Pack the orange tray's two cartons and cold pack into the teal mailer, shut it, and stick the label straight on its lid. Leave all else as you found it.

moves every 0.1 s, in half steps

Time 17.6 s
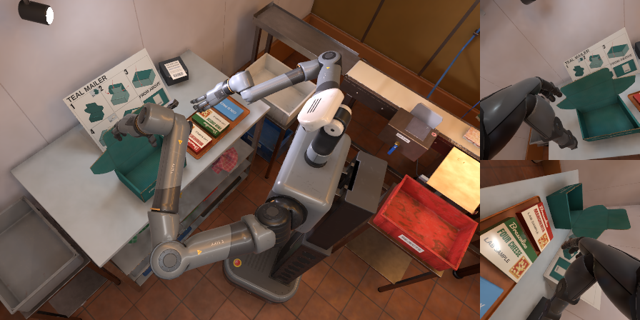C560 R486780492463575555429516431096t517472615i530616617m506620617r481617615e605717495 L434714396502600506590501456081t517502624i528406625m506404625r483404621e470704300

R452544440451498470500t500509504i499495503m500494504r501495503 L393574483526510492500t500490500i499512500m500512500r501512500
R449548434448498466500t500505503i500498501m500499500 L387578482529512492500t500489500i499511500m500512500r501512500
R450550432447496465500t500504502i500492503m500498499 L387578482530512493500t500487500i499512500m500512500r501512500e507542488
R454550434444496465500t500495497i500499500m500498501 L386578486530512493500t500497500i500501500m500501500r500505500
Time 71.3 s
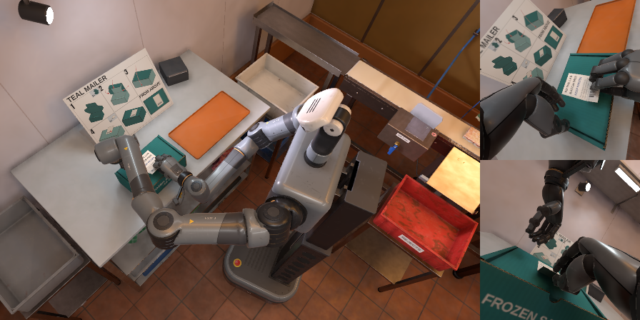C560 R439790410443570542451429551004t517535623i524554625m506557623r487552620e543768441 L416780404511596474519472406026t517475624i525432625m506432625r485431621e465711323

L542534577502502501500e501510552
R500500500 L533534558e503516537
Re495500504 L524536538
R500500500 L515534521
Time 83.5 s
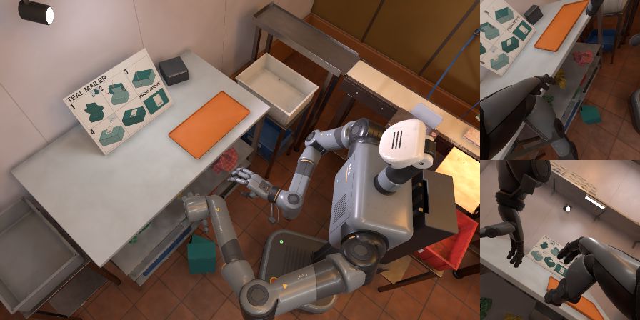C560 R520776386437571532442430542070t517503624i527589625m506590624r484590621e606774439 L485793361515596476534473410096t517537606i532370607m506369607r479369604e527712276

Re562534456
Re563532452
Re563528447
Re562522444
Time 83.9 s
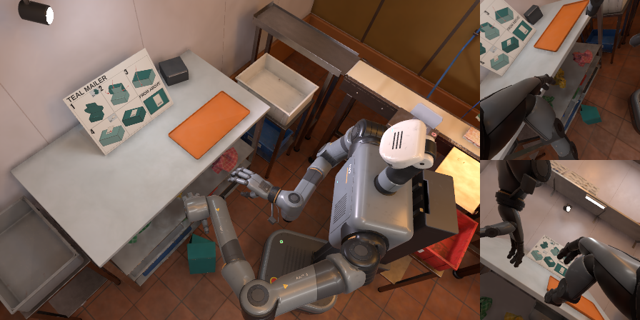C560 R520776385437571532442430542070t517503624i527590625m506590624r484590621e619781428 L485793361515596476534473410096t517537606i532370607m506369607r479369604e527712276

R501502506500498500500t500503500i500496500m500496500r500497500e559514454 L503500499502502501500
R505502515501492498500t500504500m500495500r500496500e544502497 L508502498503508502500
R512502531502480497500t500504500i500496500m500496500e539486547 L517504496510516504500
R518506555503466495500t500501500i500499500m500499500 L530506493517530506500
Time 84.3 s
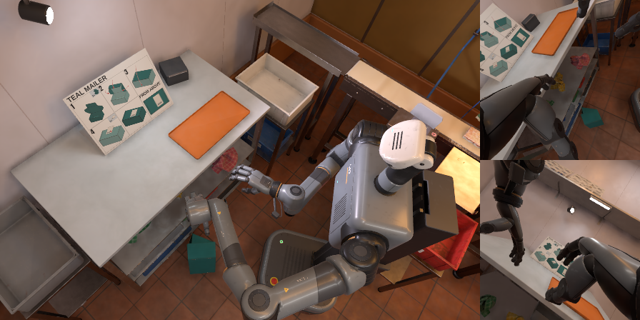C560 R521777390436572525436431534063t517507624i527586625m506586624r484586621e630782427 L487793360510598481526479406096t517537606i532370607m506369607r479369604e528712274

R524508576502454492500t500505500i500496500m500499500 L541508490524542507500
R529506586504446490500t500502500i500499500 L548512487526548507500
R530506589504440490500t500503500i500498500e574354655 L545512488526546507500
R527506589505440489500t500499500i500501500 L531508491518530504500
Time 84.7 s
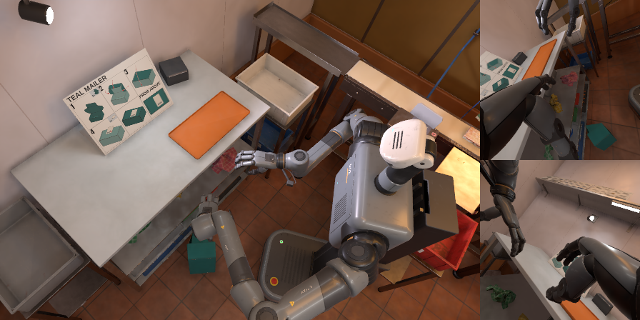C560 R527779408436576500424436503059t517509624i527584625m506585624r484586621e646760459 L496795359500600497494497400096t517537606i532370607m506369607r479369604e533716264

R527506587505442489500 L515504495510514504500
R524510583505442489500 L504502498504506500500
R524512576505448489500i500501500
R517508553502470492500
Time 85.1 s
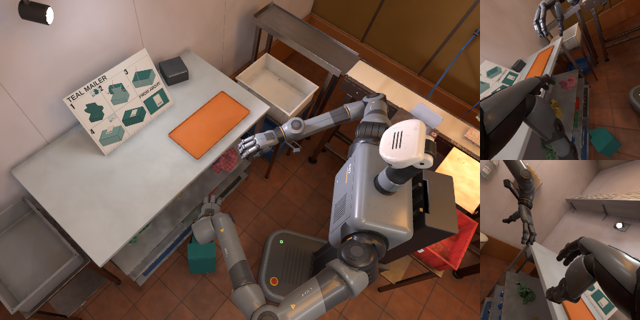C560 R533780424446582479424442470060t517508624i527585625m506585624r484586621e659741466 L497796358500600501490501401096t517537606i532370607m506369607r479369604e534717262

R506504520501490498500
hold
R498500499500502500500
hold
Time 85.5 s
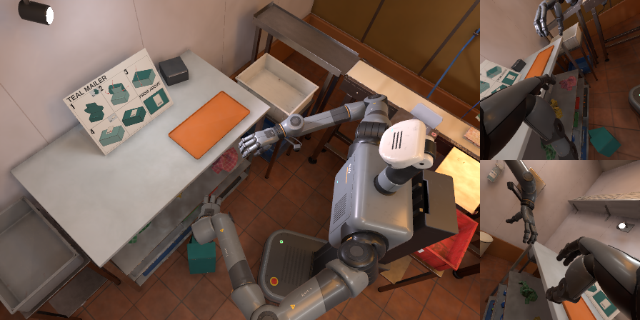C560 R533781425447582478424443469060t517508624i527585625m506585624r484586621e660742465 L497796358500600501490501400096t517537606i532370607m506369607r479369604e534717262

hold
hold
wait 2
L502500501
hold
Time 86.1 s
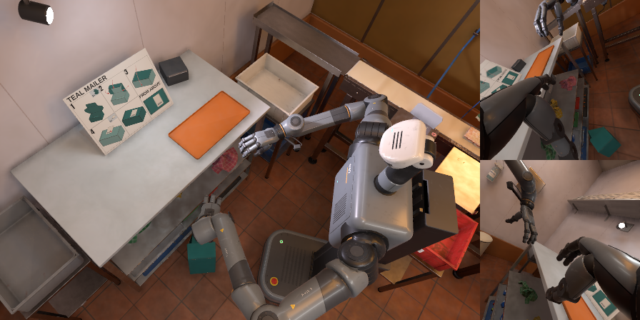C560 R533781425447582478424443469060t517508624i527585625m506585624r484586621e660742465 L498796358500600500490500400096t517537606i532370607m506369607r479369604e534717262

R500500500
hold
hold
R500502500
R500506500 L500504500
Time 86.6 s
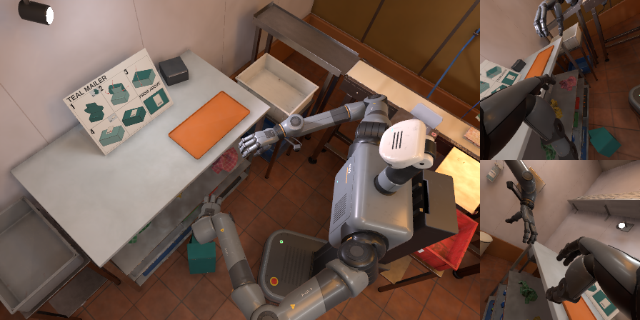C560 R533781425447582478424443469060t517508624i527585625m506585624r484586621e660742465 L498796359500600501490501400096t517537606i532370607m506369607r479369604e534717262

R500512500e499510502 L500512500e499508502
R500518500e498516503 L501520498e499518502
R500524500e498524503 L498526499e500526500
R500530500e499532502 L500530500e500532500
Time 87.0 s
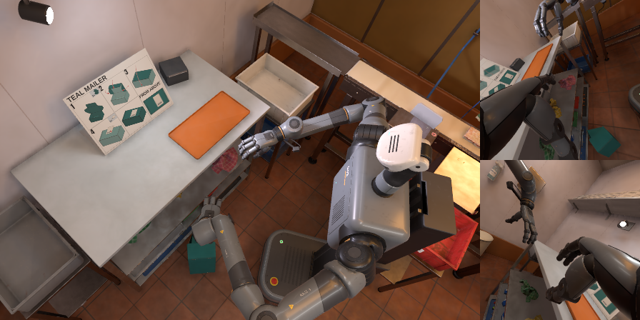C560 R533786425447582478424443469060t517508624i527585625m506585624r484586621e660746465 L497801358500600500490500400096t517537606i532370607m506369607r479369604e534720262

R500538500e500538500 L500536500e500538500
R500542500e499542497 L500542500e499542502
R500548500e500548496 L500550500e498544503
R500552500e500550496 L500552500e499546502
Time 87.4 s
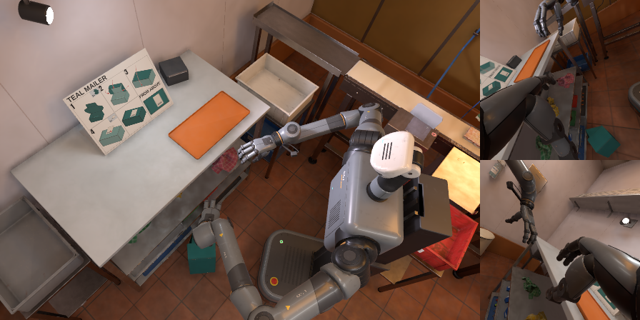C560 R533796425447582478424443469060t517508624i527585625m506585624r484586621e660755465 L497811358500600500490500400096t517537606i532370607m506369607r479369604e534729263

R500548500e499546497 L500546500e500546500
R500540500e500540500 L500540500e500542500
R500538500e499538502 L501538498e500538500
R500538500e499538502 L501538498e500540500
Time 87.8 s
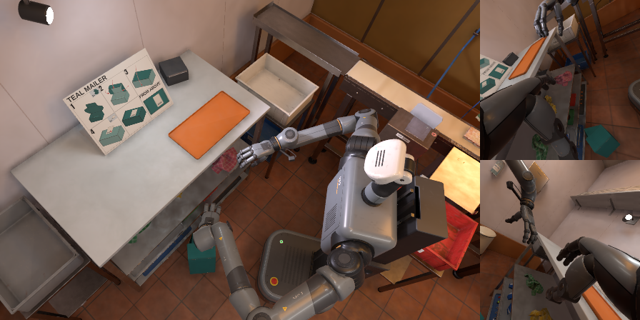C560 R533805425447582478424443469060t517508624i527585625m506585624r484586621e660765464 L498820358500600500490500400096t517537606i532370607m506369607r479369604e534739263

R500540500e500540500 L500540500e500540500
R500538500e500540500 L500540500e499540502
R500540500e500540500 L500540500e499540502
R503538499e500538500 L500538500e500540500
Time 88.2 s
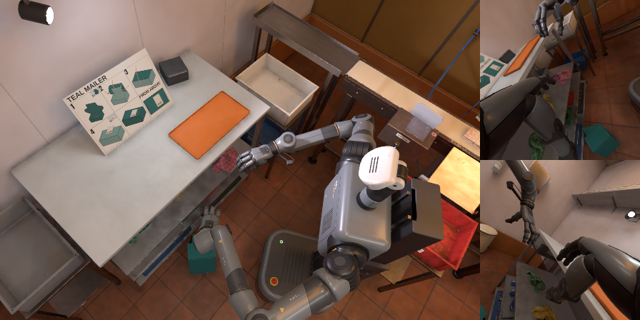C560 R533814425447582478424443469060t517508624i527585625m506585624r484586621e660774464 L497829358500600500490500400096t517537606i532370607m506369607r479369604e534747263

R503542499e500540500 L502540501e500542500
R500540500e499540502 L502540501e500542500
R498542499e498542499 L500542500e500542500
R500538500e500538500 L498538499e500538500
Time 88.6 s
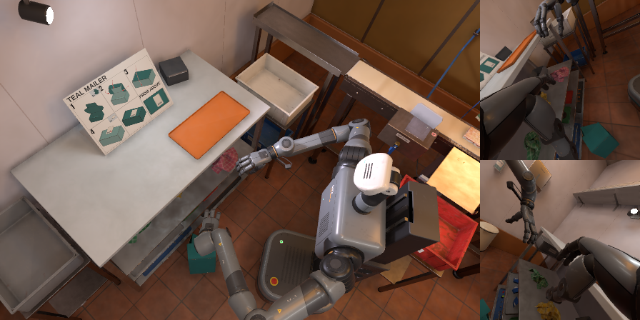C560 R533823425447582478424443469060t517508624i527585625m506585624r484586621e660783464 L498838359500600500490500400096t517537606i532370607m506369607r479369604e534757263

R500536500e499536502 L500536500e500536500
R500538500e499538502 L501538498e500538500
R500538500e500540500 L500538500e500540500
R500542500e501544498 L500542500e499542502
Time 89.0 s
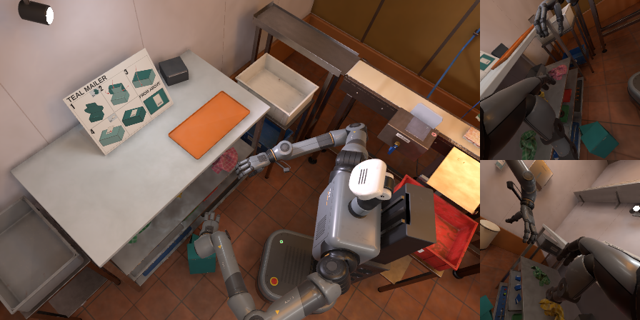C560 R533832425447582478424443469060t517508624i527585625m506585624r484586621e660791464 L498846359500600500490500400096t517537606i532370607m506369607r479369604e534765263

R500542500e500542500 L500542500e499542502
R500540500e499540502 L500540500e500542500
R500542500e500542500 L500542500e500542500
R500542500e500540500 L501542498e500542500
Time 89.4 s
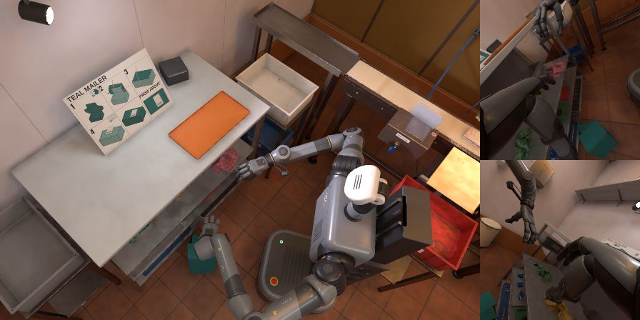C560 R533841425447582478424443469060t517508624i527585625m506585624r484586621e660800464 L498856358500600500490500400096t517537606i532370607m506369607r479369604e534774263

R500538500e500538500 L500540500e500540500
R500536500e500538500 L500536500e499538502
R502542501e501542498 L500540500e499540502
R502540501e500538500 L500538500e500540500
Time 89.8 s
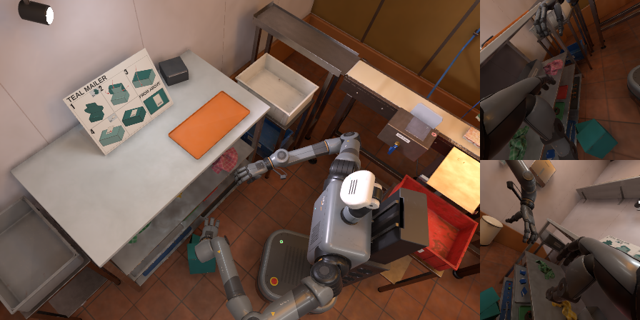C560 R533850425447582478424443469060t517508624i527585625m506585624r484586621e660809464 L497864358500600500490500400096t517537606i532370607m506369607r479369604e534783263

R500538500e500538500 L500540500e500540500
R501538498e499538502 L500538500e500538500
R500540500e500542500 L500540500e500540500
R500542500e500542500 L500542500e500542500
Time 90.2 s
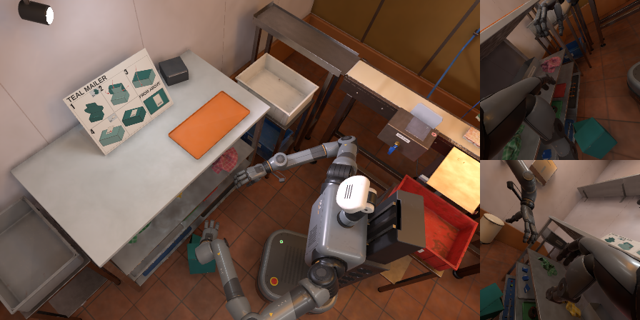C560 R533858425447582478424443469060t517508624i527585625m506585624r484586621e660818464 L497873358500600500490500400096t517537606i532370607m506369607r479369604e534792263

R500538500e499540502 L500540500e500540500
R500540500e499542502 L500542500e500542500
R500544500e500544500 L501544498e500546500
R500544500e500544500 L500542500e500544500
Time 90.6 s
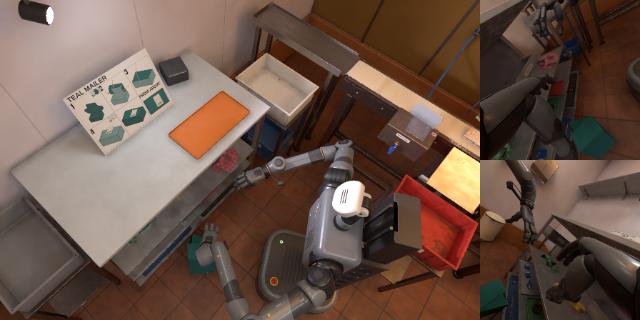C560 R533868425447582478424443469060t517508624i527585625m506585624r484586621e660827464 L498883358500600500490500400096t517537606i532370607m506369607r479369604e534801263

R500544500e500544500 L500542500e499544502
R500544500e500542500 L500544500e500544500
R500540500e499540502 L500540500e500542500
R500532500e500534504 L500534500e500538500
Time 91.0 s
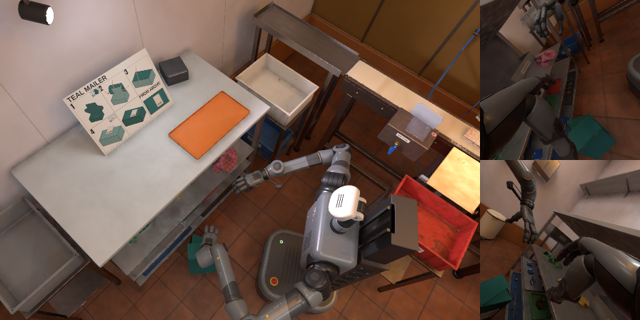C560 R533877425447582478424443469060t517508624i527585625m506585624r484586621e660837464 L497892358500600500490500400096t517537606i532370607m506369607r479369604e534811263

R501526498e499528506 L502526501e501532498
R501520498e498522503 L500520500e500524500
R500514500e500514500 L500512500e500514500
L500506500
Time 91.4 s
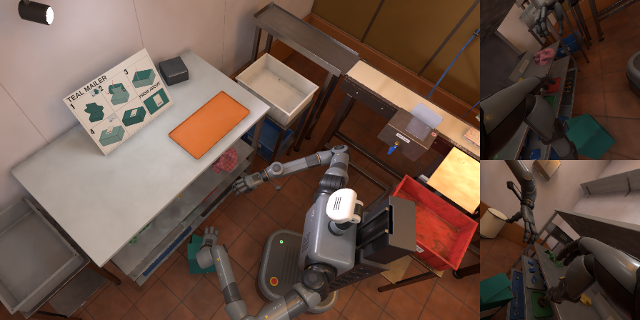C560 R533880425447582478424443469060t517508624i527585625m506585624r484586621e660841465 L498895359500600500490500400096t517537606i532370607m506369607r479369604e534816262

hold
hold
hold
R500506500 L500506500
R500514500e500516500 L500514500e500514500
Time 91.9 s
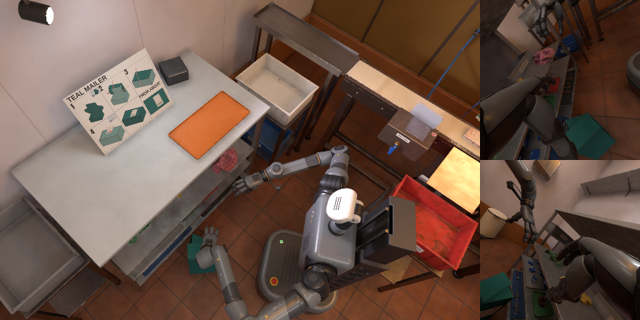C560 R533881425447582478424443469060t517508624i527585625m506585624r484586621e660842465 L498896359500600501490501400096t517537606i532370607m506369607r479369604e534816262

R500526500e499528502 L500528500e500528500
R500538500e499538502 L500538500e500538500
R500548500e499546497 L500546500e500546500
R500554500e501552494 L501554498e499550502
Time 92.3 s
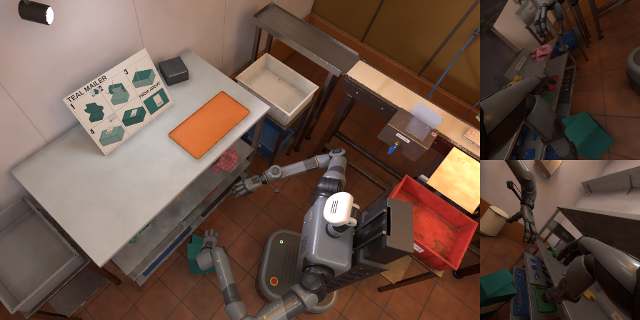C560 R533891425447582478424443469060t517508624i527585625m506585624r484586621e660850465 L498905359500600500490500400096t517537606i532370607m506369607r479369604e534824262

R500546500e500548496 L500548500e499544502
R500546500e501546498 L500546500e499544502
R500544500e500542500 L500542500e500542500
R500538500e499538502 L501538498e500540500
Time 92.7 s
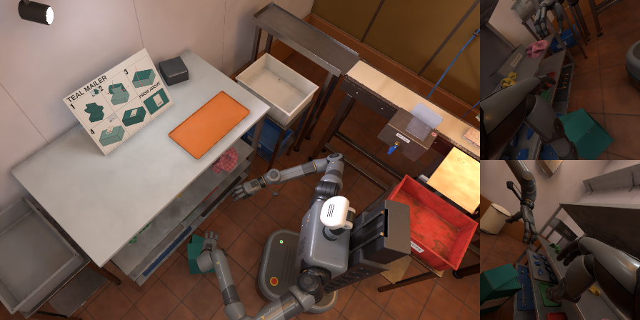C560 R533901425447582478424443469060t517508624i527585625m506585624r484586621e660860464 L498915358500600500490500400096t517537606i532370607m506369607r479369604e534834263

R500538500e500540500 L500540500e500540500
R500542500e500542500 L500542500e499542502
R500542500e500542500 L500542500e500542500
R500540500e499540502 L500540500e500542500
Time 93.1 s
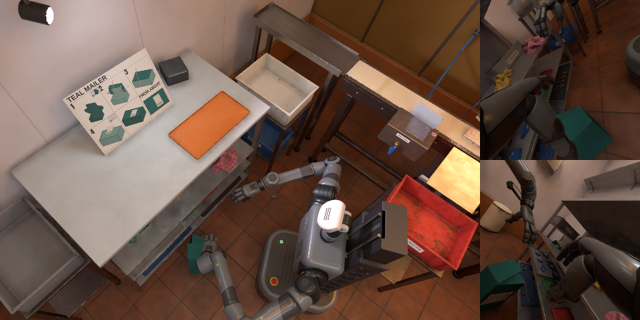C560 R533910425447582478424443469060t517508624i527585625m506585624r484586621e660869464 L498925358500600500490500400096t517537606i532370607m506369607r479369604e534843263

R500540500e500540500 L500540500e500542500
R500540500e500538500 L500538500e500540500
R500534500e501534503 L500534500e500536500
R500522500e500524507 L500524500e501530498
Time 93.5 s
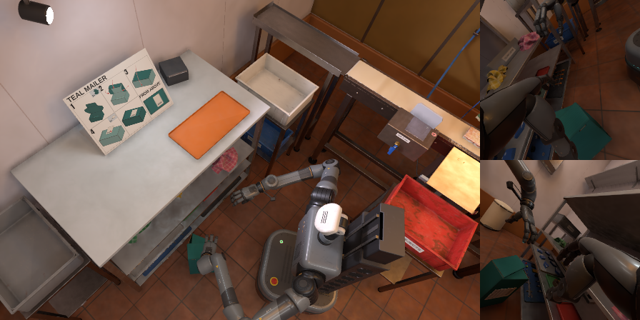C560 R533917425447582478424443469060t517508624i527585625m506585624r484586621e660877464 L498932359500600500490500400096t517537606i532370607m506369607r479369604e534851263

R501512498e499512506
R501502498e499504502
L500500500
hold
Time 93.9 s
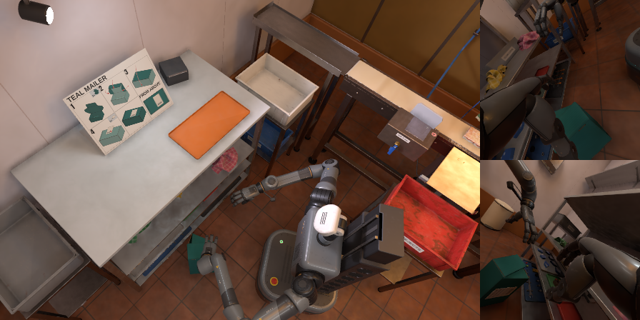C560 R533918425447582478424443469060t517508624i527585625m506585624r484586621e660879465 L498933358500600500490500400096t517537606i532370607m506369607r479369604e534854262

hold
L496510507496500500500
L490524517492500498500
L478544531488502497500
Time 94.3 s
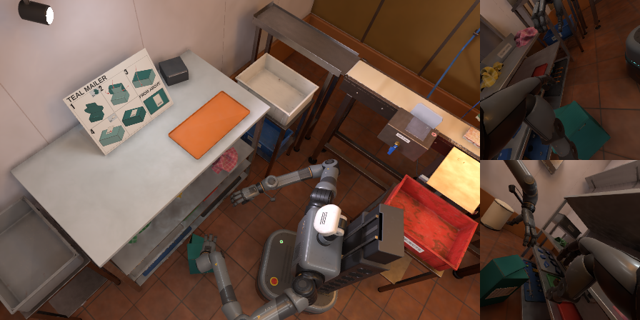C560 R533918425447582478424443469060t517508624i527585625m506585624r484586621e660879465 L496937361501600496490496401096t517537606i532370607m506369607r479369604e533855265

L469560542485502498500
L467568550483502497500
L466570552480500497500
L463572552480500497500e484536617
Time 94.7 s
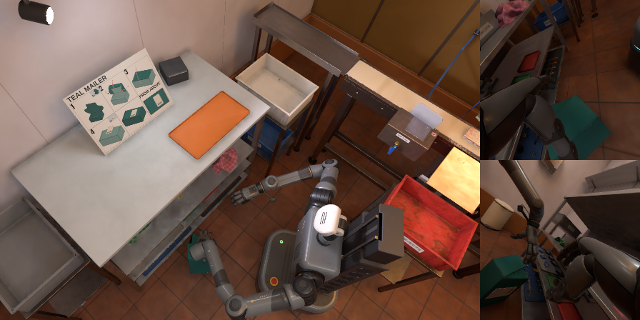C560 R533918425447582478424443469060t517508624i527585625m506585624r484586621e660879465 L489952371505598483489483402096t517537606i532370607m506369607r479369604e527864285

L465566549482502498500
L478540531
L493512512497500501500
hold
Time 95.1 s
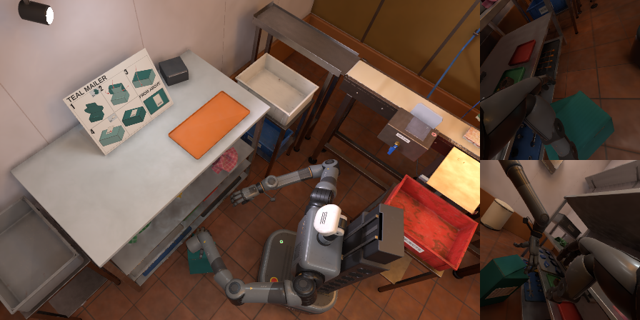C560 R533918425447582478424443469060t517508624i527585625m506585624r484586621e660879465 L485959376506597476487477403096t517537606i532370607m506369607r479369604e526869302

L500500500
hold
hold
L503506499t500495503i499506505m500505505r501506505
L507512500
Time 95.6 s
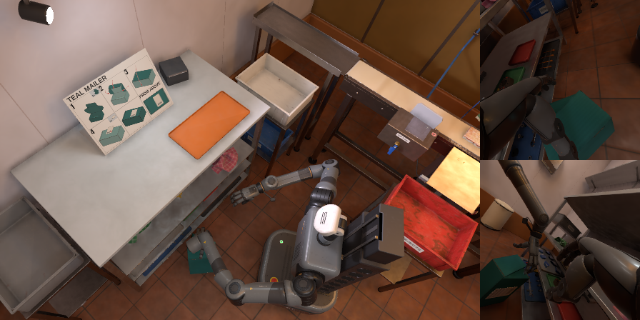C560 R533918425447582478424443469060t517508624i527585625m506585624r484586621e660879465 L485959376505597476488477403096t517535608i532373609m506371610r480372606e526869301

L514522499498502499500t500495503m500505504
L517530499t500496503i500505503m500502501
L514534499498502499500t500499501i500501500m500501501
L508532498
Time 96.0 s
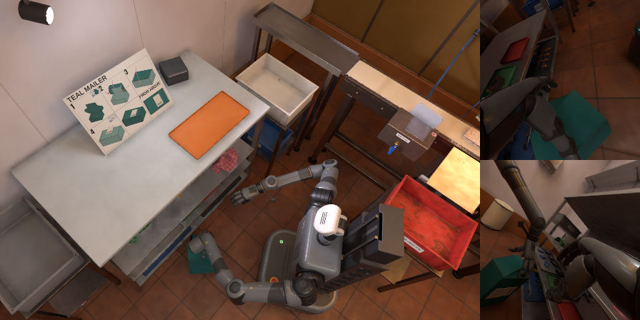C560 R533918425447582478424443469060t517508624i527585625m506585624r484586621e660879465 L488966376506597475486476404096t517531611i531377612m506374612r480375609e527872302

L505532496
L501532494
L500530496
L500528496
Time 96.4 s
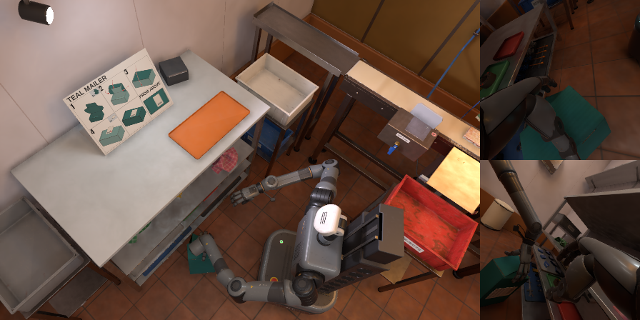C560 R533918425447582478424443469060t517508624i527585625m506585624r484586621e660879465 L489973375506597475486476404096t517531611i531376611m506374613r480375609e529877305

L502516497
hold
hold
hold
L499500497501500498500t500500502i500502502m500503503r500503502
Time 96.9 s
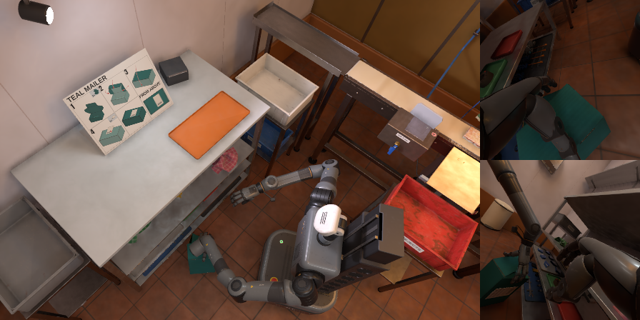C560 R533918425447582478424443469060t517508624i527585625m506585624r484586621e660879465 L489974375506597475486476404096t517531611i531376611m506374613r480375609e530878305

L500500493503500499500t500496505i500504503m500506504r501505504
L498500487504500500500i500504504m500506504
L500500481507500500500t500496503i500502502m500501501r500499500
L499500478508500498500t499495502i500503501m500502500r500501501
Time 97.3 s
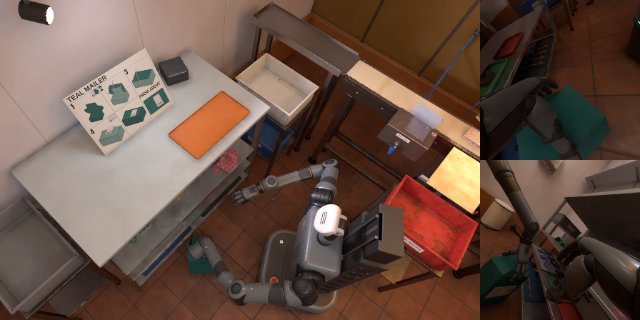C560 R533918425447582478424443469060t517508624i527585625m506585624r484586621e660879465 L489974372506597479486480403096t517527615i531380615m506380617r480378612e530878301

L499502478508500498500t499486506i500508503m500505501r500503502e500498474
L501502479509500501500t499474510i499514505m500509503r500506503
L501502479509500501500t499469510i499515505m500509502r500507503
L501504479510498499500t499470509i500511503m500509502r500508504
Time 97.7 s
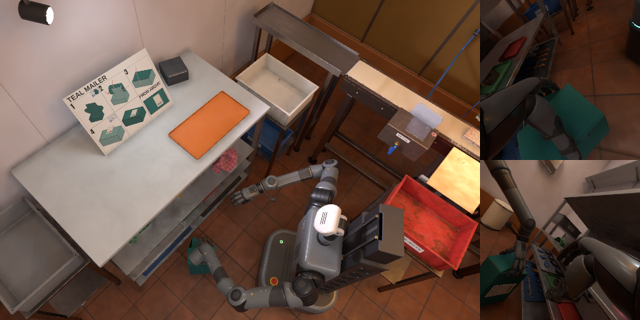C560 R533918425447582478424443469060t517508624i527585625m506585624r484586621e660879465 L489974368506599485486486402096t518521618i530389618m506383618r481379612e530878295

L502504482510498499500t499471508i500511503m500509502
L503506488510498499500i500512504
L504506490508496498500t498475506i500513504m500506502r500503501
L502506492507496500500i500514504m500506502r500503501
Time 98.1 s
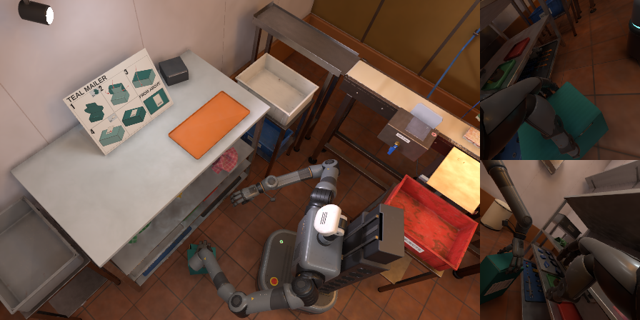C560 R533918425447582478424443469060t517508624i527585625m506585624r484586621e659879465 L489974364506599489489489401096t517514621i530390619m506388619r481385615e531878289

R499500502 L502506497507496500500t500475505i500514504m500506502
L502506497506494499500i500513504
R500500500 L502506497506492499500i500513503
L501506498503492499500t502476504i500514503m500505501
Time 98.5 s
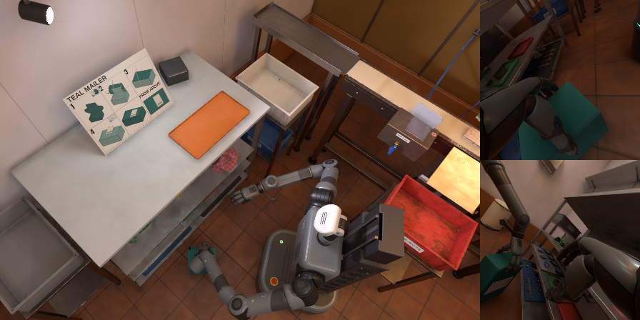C560 R533918425447582478424443469060t517508624i527585625m506585624r484586621e660879465 L489974363506599491493492401096t515512622i529391620m506390620r481387616e531878287

L500504500503494499500t502475504i499517505m500508503
L501504498503494499500t503474502i499519505m500509503
L501504498503492499500t503474502i499520505
L501504498501492498500t504473502i499521505m499509503
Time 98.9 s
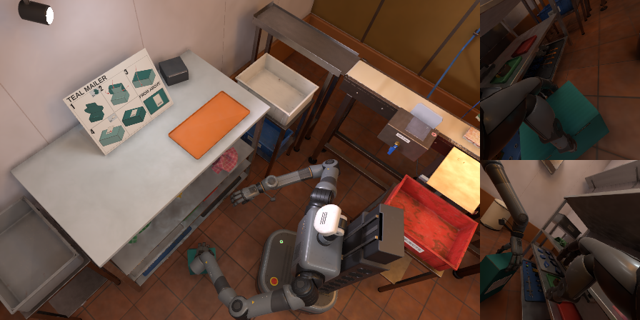C560 R533918425447582478424443469060t517508624i527585625m506585624r484586621e660879465 L489974363507599493498493400095t515506623i529394621m506395622r481387616e532878285

L501504498501494498500t504470502i498524506m499510503
L501504498500494500500t505463503i498531506m499516502
L501506498500492500500t506459500i497534503m499520500
L501506498t506465502i498526503m499515500r500499500
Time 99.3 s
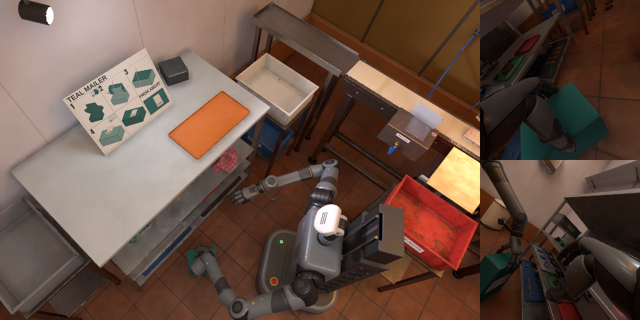C560 R533918425447582478424443469060t517508624i527585625m506585624r484586621e660879465 L489974363508600494502494400093t513509623i529398624m506400625r481387616e532878284

Lt508465502i498523502m499512500
Lt508457501i498529502m499512500r500500501
Lt509455500i498530502m499513500r500502501
Lm499513500
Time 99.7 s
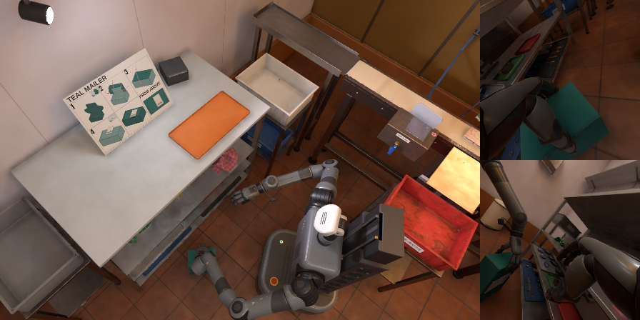C560 R533918425447582478424443469060t517508624i527585625m506585624r484586621e660879465 L489974362507599493502493400092t514509622i529398624m506401624r481387617e532877284

Lm499514500r500503501
Lt509455500m499514500
Lm499514500
Lm498514500
